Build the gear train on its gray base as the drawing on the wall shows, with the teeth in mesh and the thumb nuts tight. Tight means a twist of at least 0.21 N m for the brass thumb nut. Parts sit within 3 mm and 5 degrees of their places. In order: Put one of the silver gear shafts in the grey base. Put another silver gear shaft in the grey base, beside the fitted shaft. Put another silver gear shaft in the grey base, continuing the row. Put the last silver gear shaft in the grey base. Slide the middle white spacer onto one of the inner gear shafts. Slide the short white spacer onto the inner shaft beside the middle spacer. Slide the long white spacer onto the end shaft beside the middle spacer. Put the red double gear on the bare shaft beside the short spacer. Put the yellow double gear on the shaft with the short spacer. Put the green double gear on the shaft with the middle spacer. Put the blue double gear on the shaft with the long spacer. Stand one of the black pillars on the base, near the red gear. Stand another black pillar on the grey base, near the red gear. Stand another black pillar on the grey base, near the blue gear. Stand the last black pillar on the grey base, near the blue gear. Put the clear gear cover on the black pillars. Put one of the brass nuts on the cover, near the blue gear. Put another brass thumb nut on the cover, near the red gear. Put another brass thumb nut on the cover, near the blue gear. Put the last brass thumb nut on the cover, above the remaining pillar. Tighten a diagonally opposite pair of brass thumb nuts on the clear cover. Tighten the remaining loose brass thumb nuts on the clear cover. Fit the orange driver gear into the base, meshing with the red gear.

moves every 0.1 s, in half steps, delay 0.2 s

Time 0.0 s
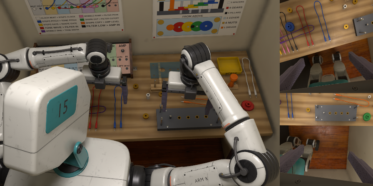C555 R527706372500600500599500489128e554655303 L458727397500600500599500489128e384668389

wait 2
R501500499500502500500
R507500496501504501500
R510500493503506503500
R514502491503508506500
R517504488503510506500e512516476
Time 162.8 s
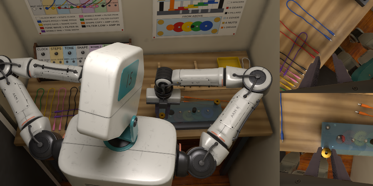C555 R511767402500600500600500495026e582685384 L447758398500600500575500434035e372689405

R499506501
R499514501
R500516503
R500516500
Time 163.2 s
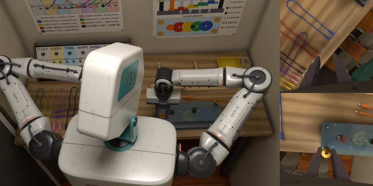C555 R511768402500600500600500495026e582685384 L447758398500600500575500434035e372689405

hold
R500502500
hold
hold
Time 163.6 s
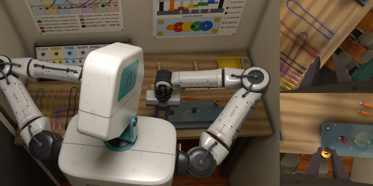C555 R511771402500600500600500495026e582687385 L447758398500600500575500434035e372689405

R500500500500500500510
hold
hold
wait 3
R500490500
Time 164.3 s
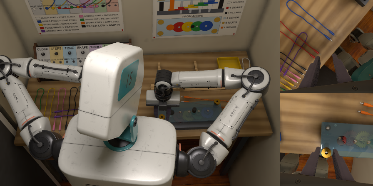C555 R511771402500600499600500495036e582687385 L447758398500600500575500434035e372689405

R500472500
R495464511
R484470532
R471486555500500500509e463490525
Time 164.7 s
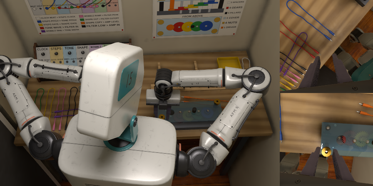C555 R511767402500600500600500495036e582685384 L447758398500600500575500434035e372689405

R460506578
R453520591
R451526594
R451528594
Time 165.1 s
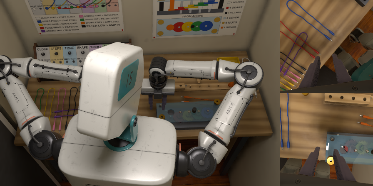C555 R504765416500600499600500495045e571686392 L447758398500600500575500434035e372688405

R451526594
R451526594
R451526594e415528530
R453528591
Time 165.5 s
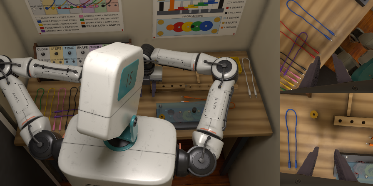C555 R493771437500600499600499495045e554693402 L447758398500600500575500434035e372688405

R457530583
R468530563
R481526537
R492520517
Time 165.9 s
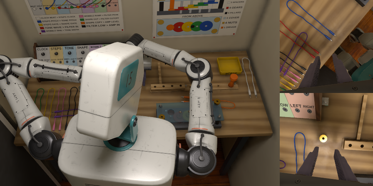C555 R483777455500600498600500495045e536701406 L447758398500600500575500434035e372688405

hold
hold
hold
R503512500
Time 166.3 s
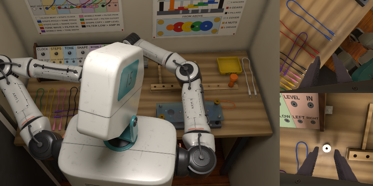C555 R481781459500600499600500495045e533703406 L447758398500600500575500434035e372689405

R503528500
R501540499
R501542499
R501534499
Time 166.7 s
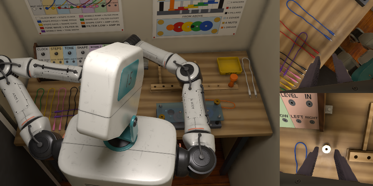C555 R482785459500600500600500495045e533705406 L447758398500600500575500434035e372689405

R500520500
R499510501
hold
hold
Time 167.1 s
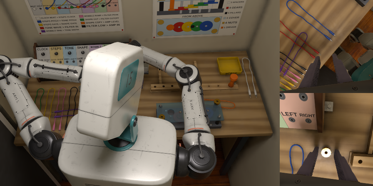C555 R482791459500600500600500495045e533708406 L447758398500600500575500434035e372689405

R501500499500500500460
R501500499500500500460
R500500500500500500460
hold
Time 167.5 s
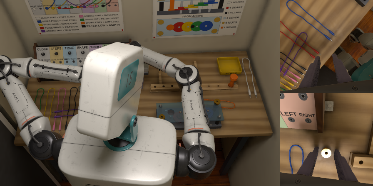C555 R482791458500600500600500495045e533708406 L447758398500600500575500434035e372689405

R500500500500500500474
hold
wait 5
R500480500
R504460498
